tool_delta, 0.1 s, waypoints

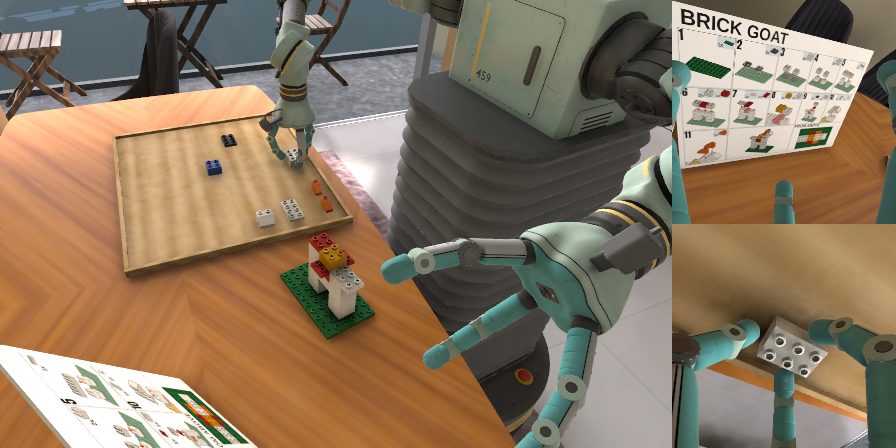R -74 575 920, 0 100 0, -39 0 92, 44, tips 0 -30 147, 26 15 147, -26 15 146. L 100 296 195, -83 39 -41, -54 -76 36, 142, tips 0 82 147, 71 -41 147, -71 -41 147. Base. Camera 1345, 3 65 76, 100 -4 0

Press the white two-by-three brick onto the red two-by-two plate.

R500500499500499501490t500505500i495497500m504498500 L500500500 B500501500
